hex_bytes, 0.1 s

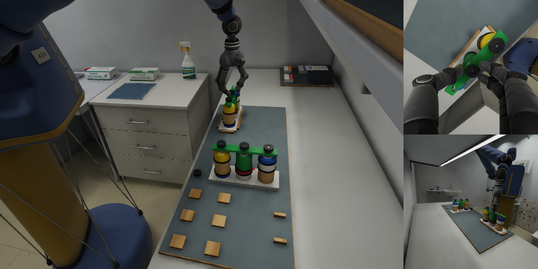R 101 433 982, 0 100 -1, -92 -1 -38, 33, tips 0 -28 176, 15 27 178, -15 27 178. Camera 600, -5 56 83, 100 8 0

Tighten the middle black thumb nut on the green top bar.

7FB7FB8037FC809573C89800800800800800800800800800
